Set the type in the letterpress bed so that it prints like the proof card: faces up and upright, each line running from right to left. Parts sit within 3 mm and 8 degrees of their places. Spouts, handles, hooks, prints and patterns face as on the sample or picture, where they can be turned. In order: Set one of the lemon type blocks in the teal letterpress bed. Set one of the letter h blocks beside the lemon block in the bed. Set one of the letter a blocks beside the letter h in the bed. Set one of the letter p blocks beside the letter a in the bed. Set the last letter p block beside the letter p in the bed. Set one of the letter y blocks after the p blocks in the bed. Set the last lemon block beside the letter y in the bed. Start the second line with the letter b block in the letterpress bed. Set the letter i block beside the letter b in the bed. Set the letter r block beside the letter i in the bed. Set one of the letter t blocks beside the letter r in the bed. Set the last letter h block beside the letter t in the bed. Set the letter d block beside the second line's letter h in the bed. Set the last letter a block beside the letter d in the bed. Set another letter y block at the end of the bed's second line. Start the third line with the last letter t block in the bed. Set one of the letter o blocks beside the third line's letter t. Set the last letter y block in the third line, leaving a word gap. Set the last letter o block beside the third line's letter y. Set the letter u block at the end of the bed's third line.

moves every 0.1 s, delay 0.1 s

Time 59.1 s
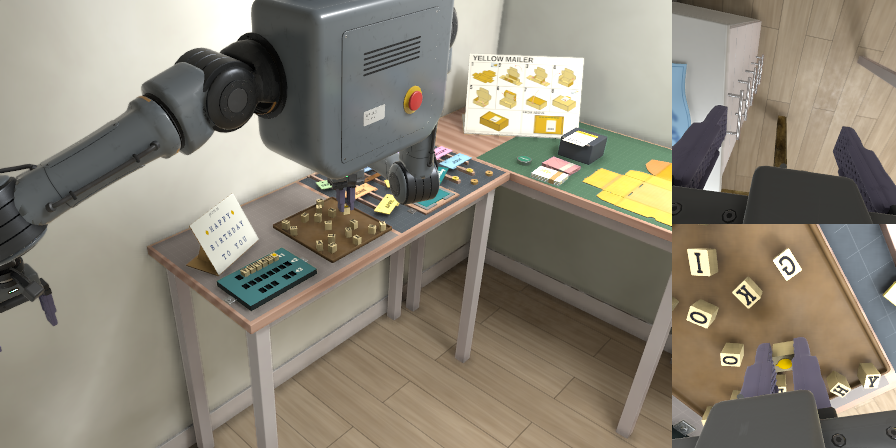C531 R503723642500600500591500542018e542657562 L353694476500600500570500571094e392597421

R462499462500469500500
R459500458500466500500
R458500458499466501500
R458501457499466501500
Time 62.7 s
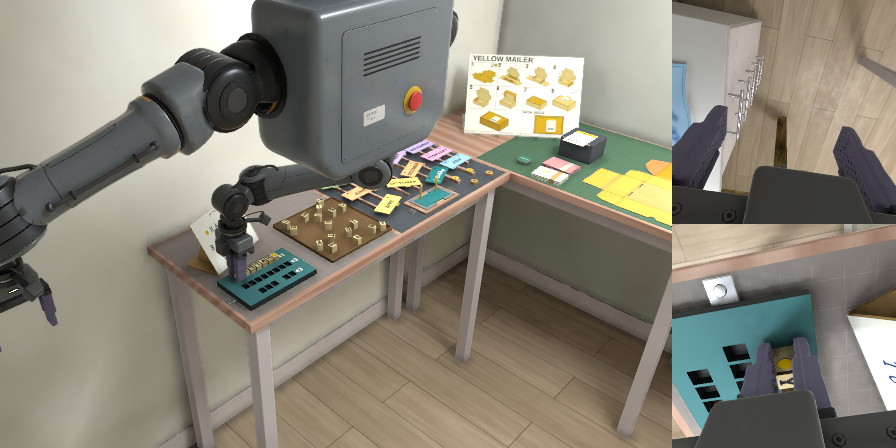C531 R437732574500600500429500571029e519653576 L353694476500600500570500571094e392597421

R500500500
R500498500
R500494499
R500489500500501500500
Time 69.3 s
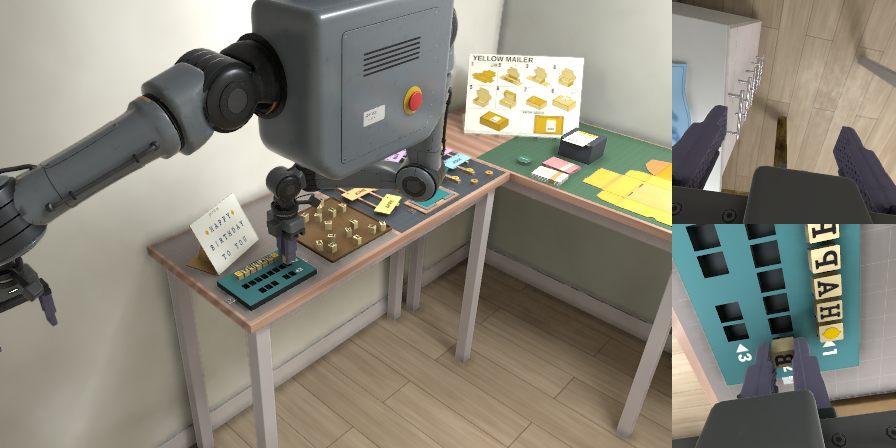C531 R467729590500600500429500571018e547657571 L353694476500600500570500571094e392597421

R500507500
R500507500
R500505500
hold
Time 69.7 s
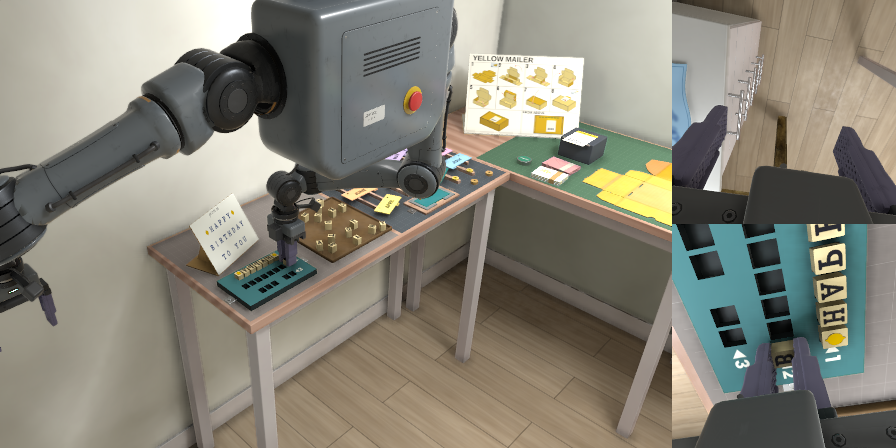C531 R467732590500600500429500571018e547656573 L353694476500600500570500571094e392597421

hold
R500501499500500500511
hold
hold
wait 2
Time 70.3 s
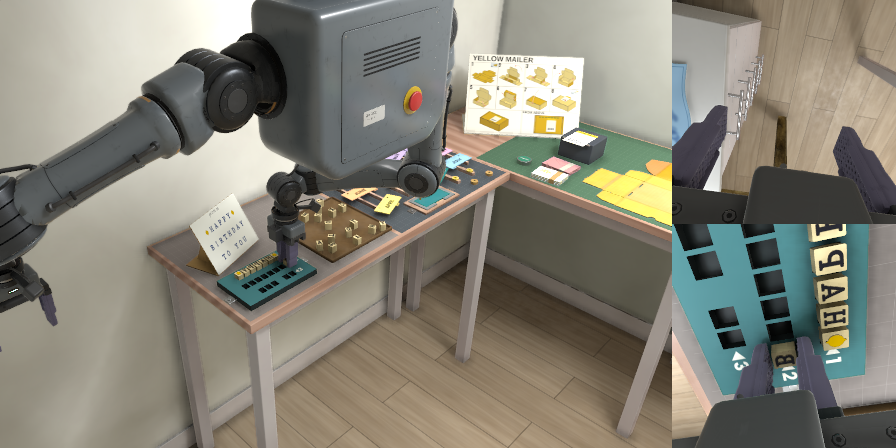C531 R467732589500600500429500571029e548656573 L353694476500600500570500571094e392597421

hold
R500496500
R500491500
R501486503500501500500
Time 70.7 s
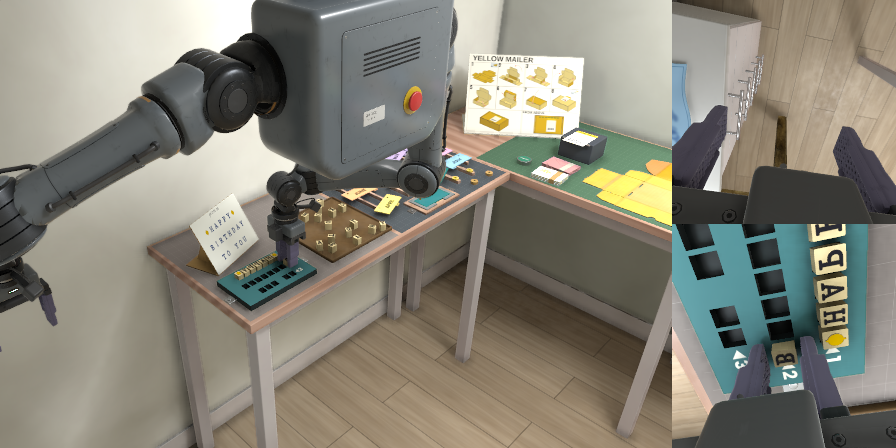C531 R467730589500600500429500571029e547656572 L353694476500600500570500571094e392597421

R502482510500503500500
R506485523500506500540
R510492538500511500540
R514497551500514500540
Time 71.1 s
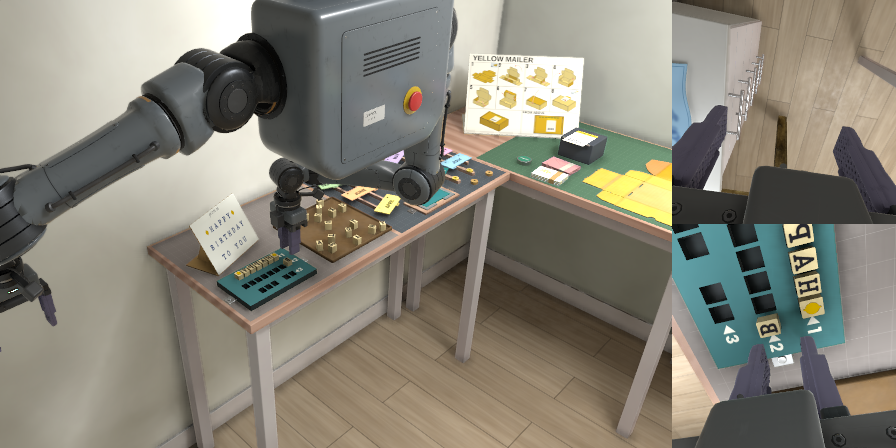C531 R470724602500600500439500579029e544657566 L353694476500600500570500571094e392597421

R515499559500516500540
R516499562500517500540
R516499562500517500540
R516500562501517499530
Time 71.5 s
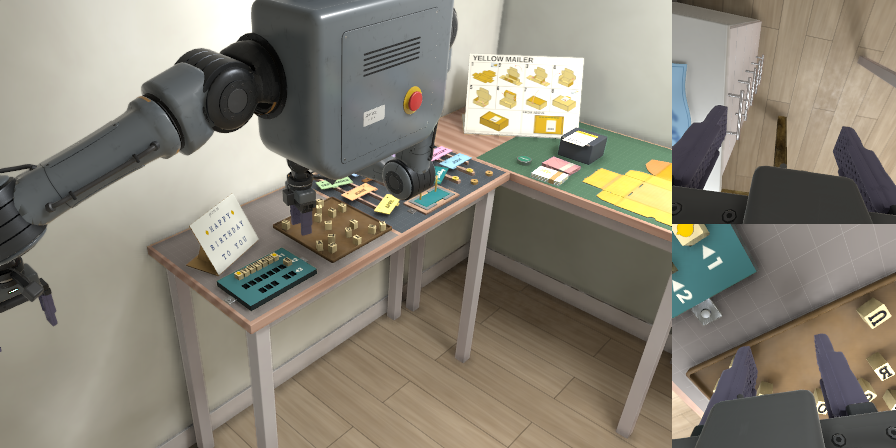C531 R477724629500600499461501592069e539656573 L353693476500600500570500571094e392597421

R516500562501517499500
R516500559501516500500
R514502553501515500500
R511504541500512500500
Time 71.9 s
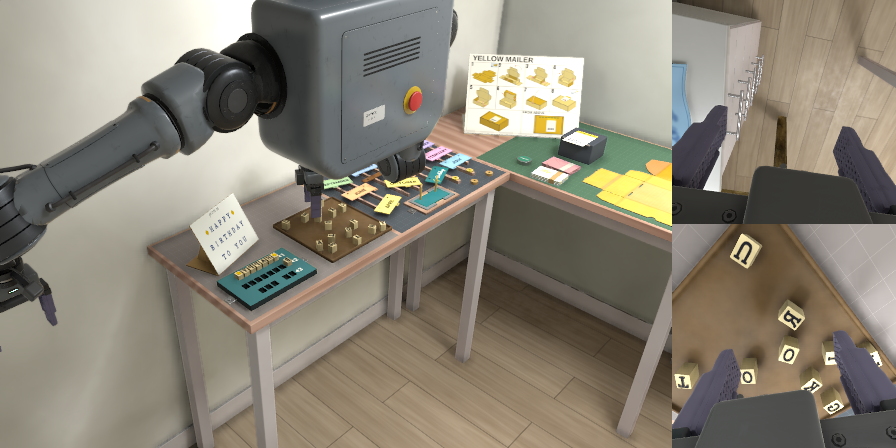C531 R483725654500600500484500599082e536653589 L353694476500600500570500571094e392597421

R507505526500507500500
R503504513501503500500
R501502504501501500500
hold
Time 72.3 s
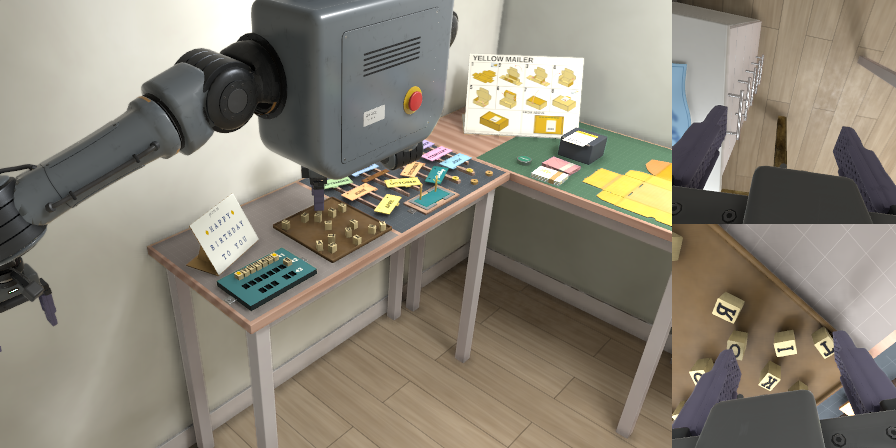C531 R485726659500600500489500599082e536650595 L353694476500600500570500571094e392597421

hold
R500500499500500500460
R500500500500500500460
R500500500500500500460
hold
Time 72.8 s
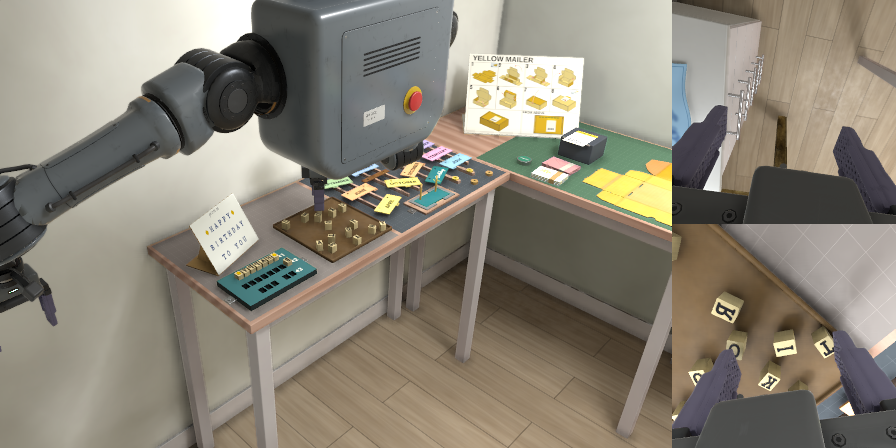C531 R485726659500600500489500599069e536650595 L353694476500600500570500571094e392597421

R500500500500500500460
R500500500500500500465
hold
hold
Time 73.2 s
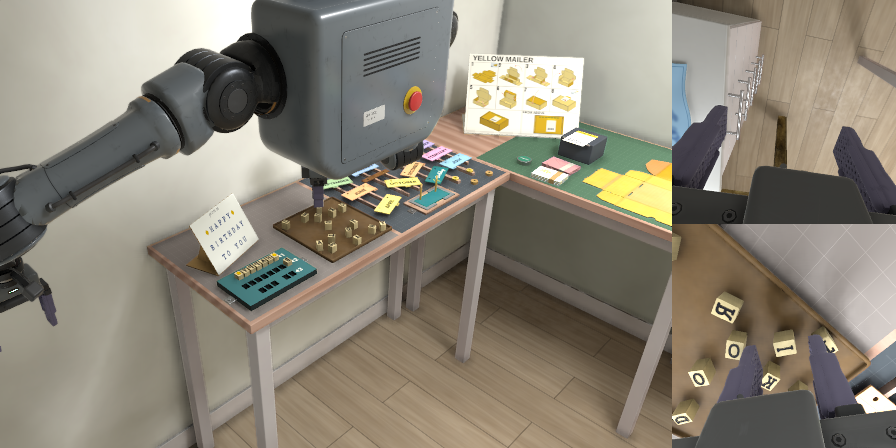C531 R485726659500600500489500599035e536650594 L353694476500600500570500571094e392597421

hold
hold
R500502500
R500504500500499500500
R500506500
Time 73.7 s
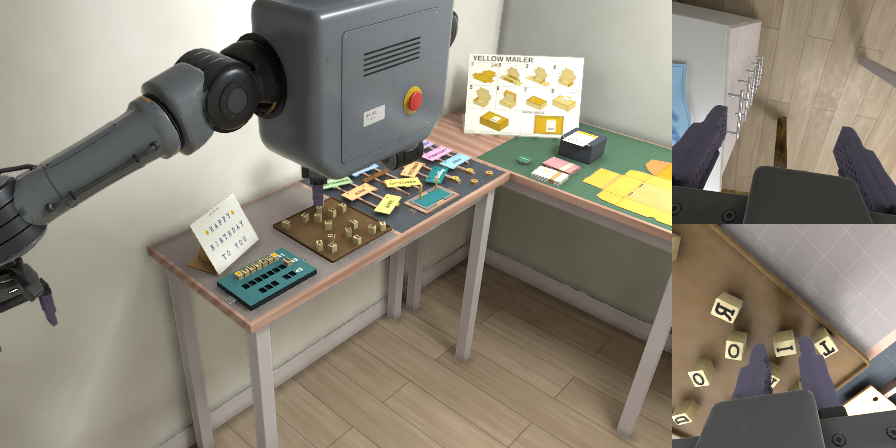C531 R485727659500600500488500599027e536650595 L353694476500600500570500571094e392597421

R500508500
R500510500
R500511500
R500508501500500500473
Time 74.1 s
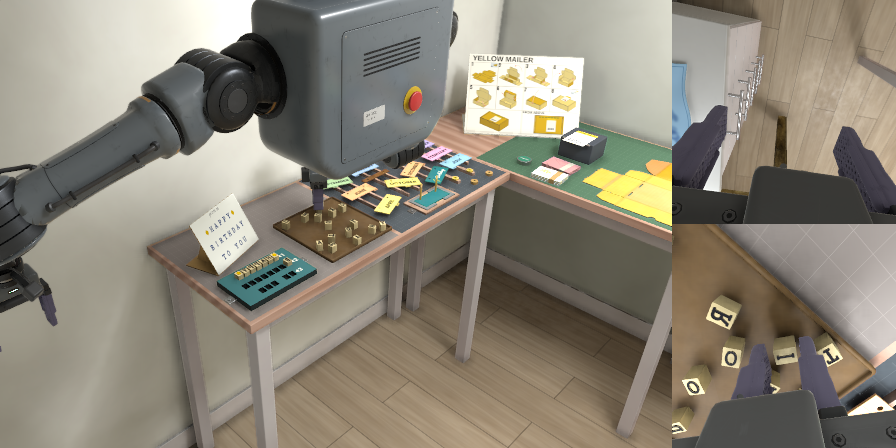C531 R485731659500600500488500599027e537649596 L353694476500600500570500571094e392597421

R500504500
hold
hold
hold
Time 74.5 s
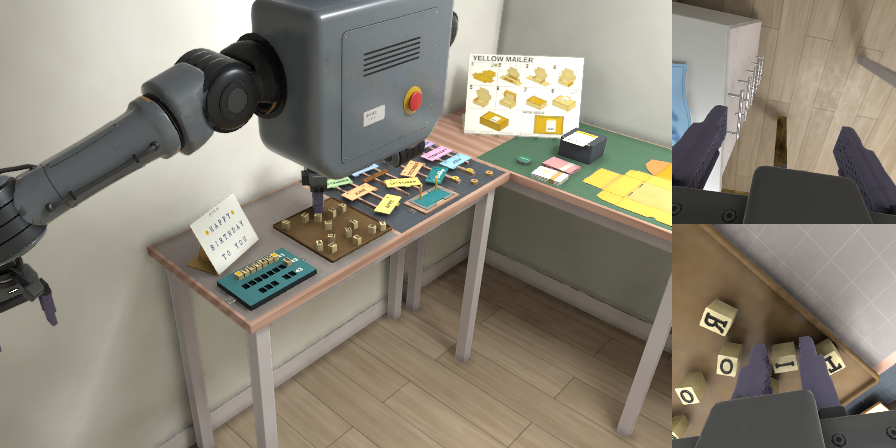C531 R485732659500600500488500599026e537649597 L353693476500600500570500571094e392597421

hold
hold
hold
R500497500
R500491500
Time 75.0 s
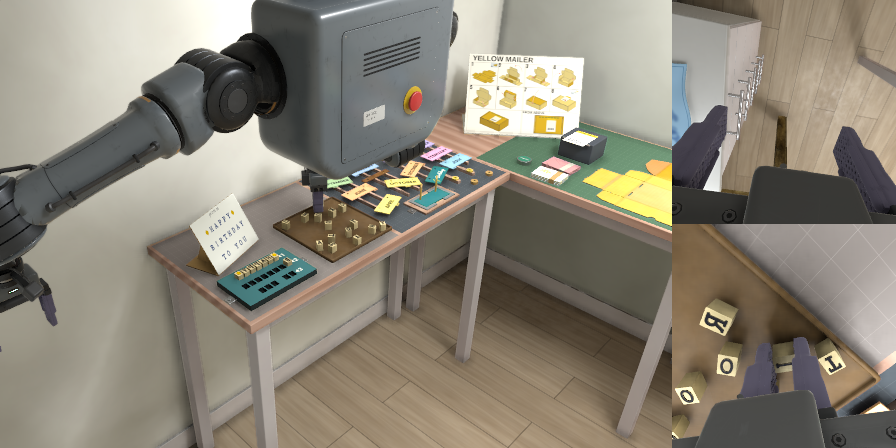C531 R485732659500600500488500599018e537649597 L353694476500600500570500571094e392597421

R499484499
R498479497500499500500
R497481489500497500500
R493487477500494500500
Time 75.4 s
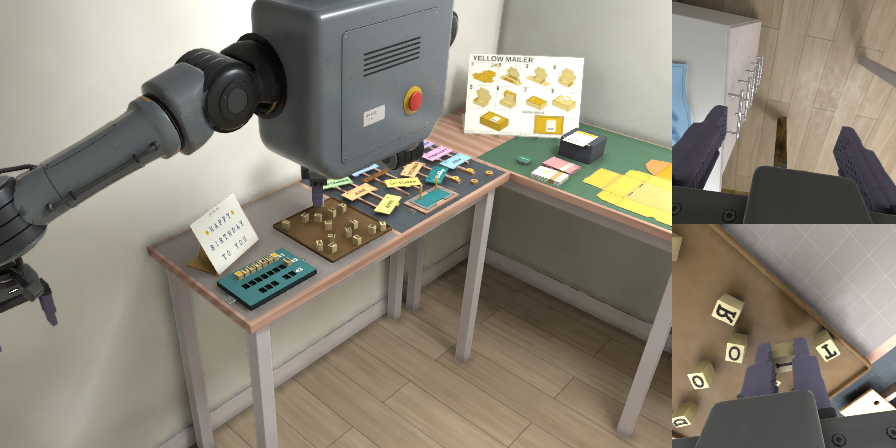C531 R484724657500600500486500599018e536651592 L353694476500600500570500571094e392597421

R489494463500491500500
R485499450499487500500
R483501443499485500500
R481500441500485500500
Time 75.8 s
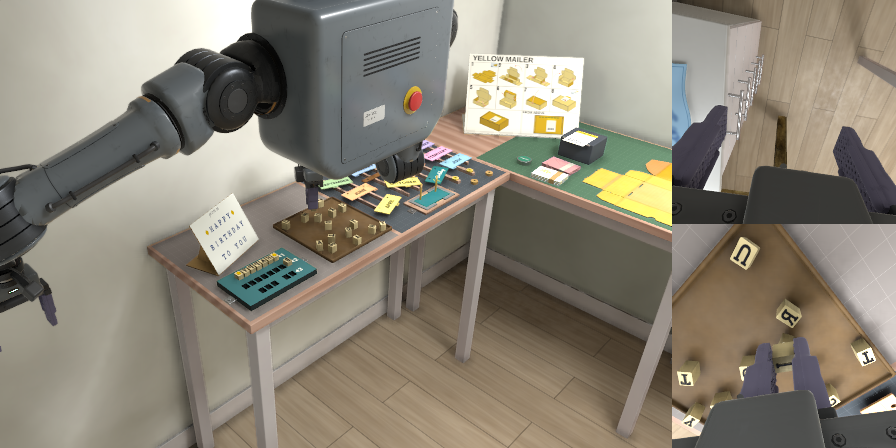C531 R478722637500600500468500595018e536655578 L353693476500600500570500571094e392597421

R482500441500485500500
R482500441500485500500
R482501441499485500500
R482501442499485500500
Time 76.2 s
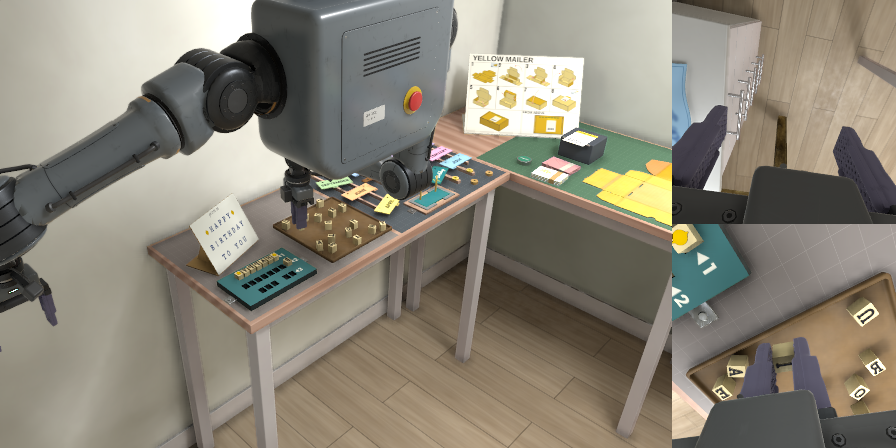C531 R471722614500600501450499586018e540657567 L353694476500600500570500571094e392597421

R482501444500486500500
R484501449500487500500
R488504461499489500500
R492509475499493500500
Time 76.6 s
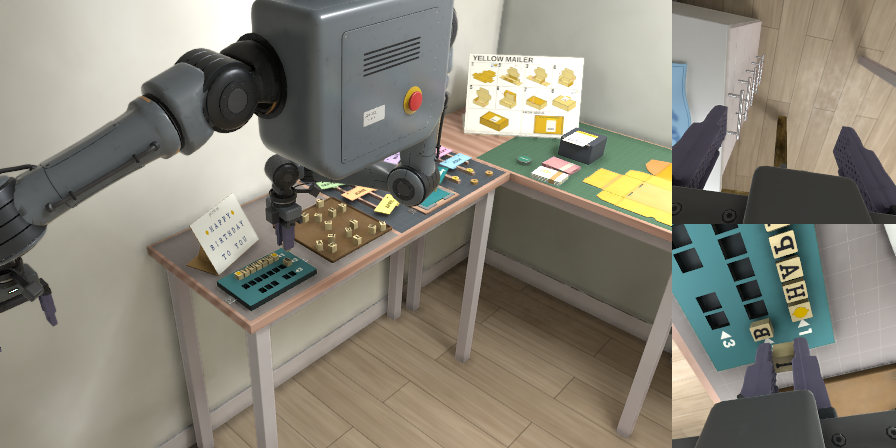C531 R464723588500600500431500573018e543657565 L353693476500600500570500571094e392597421

R496511488
R499511496500499500500
R500507499
hold
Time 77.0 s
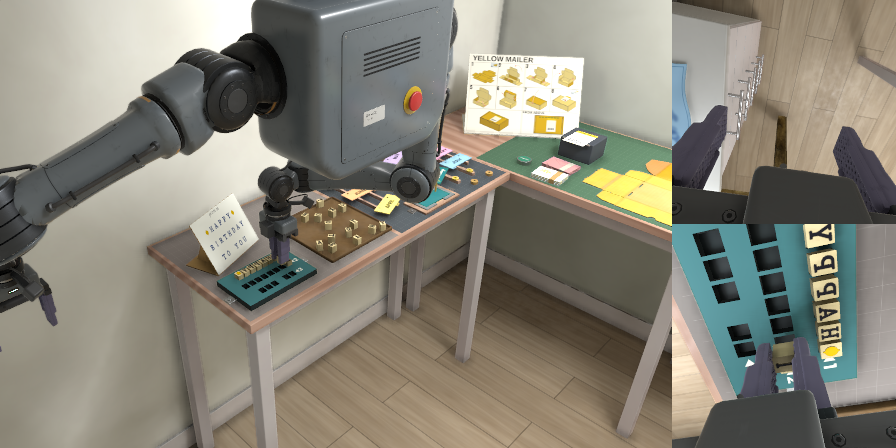C531 R463727585500600500429500571018e544657570 L353694476500600500570500571094e392597421

hold
hold
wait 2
R500503500
R500505501
